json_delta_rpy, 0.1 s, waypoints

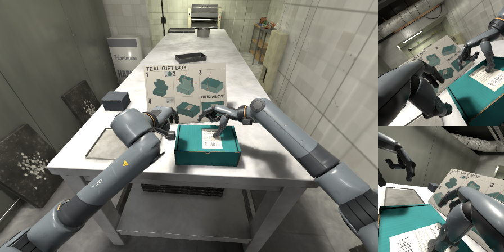R 685 -49 119, -1 58 -81, 66 61 43, 51, tips 14 -2 121, 27 87 125, 6 44 75, -13 40 67. L 601 86 167, 37 -19 -91, -91 13 -40, 50, tips 17 -14 124, 27 -80 125, 6 -80 125, -13 -41 67. Base. Head 3 38. Camera 135 3 543, 79 4 -61, 5 -100 0

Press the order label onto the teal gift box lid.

{"right": {"position": {"x": -3.3, "y": 0.7, "z": -10.8}, "rotation": {"roll": 0.3, "pitch": 0.0, "yaw": -0.3}, "grip": 0.43, "thumb": {"thumb_x": 3.5, "thumb_y": 10.1, "thumb_z": 1.9}, "index": {"index_x": -0.2, "index_y": 0.0, "index_z": -0.2}, "middle": {"middle_x": 0.0, "middle_y": -0.1, "middle_z": -0.6}, "ring": {"ring_x": -0.2, "ring_y": -0.1, "ring_z": -0.5}}, "left": {"position": {"x": 19.8, "y": 78.3, "z": 20.9}, "rotation": {"roll": -1.0, "pitch": -1.4, "yaw": -2.8}, "grip": 0.51, "thumb": {"thumb_x": 0.1, "thumb_y": 0.3, "thumb_z": 0.0}, "index": {"index_x": -0.3, "index_y": -0.1, "index_z": 0.0}, "middle": {"middle_x": 0.0, "middle_y": -0.1, "middle_z": 0.0}, "ring": {"ring_x": -0.2, "ring_y": -0.1, "ring_z": -1.1}}, "base": {"forward": -0.9, "left": 0.0, "turn_left": 0.1}, "head": {"pan": 0.4, "tilt": 0.0}}
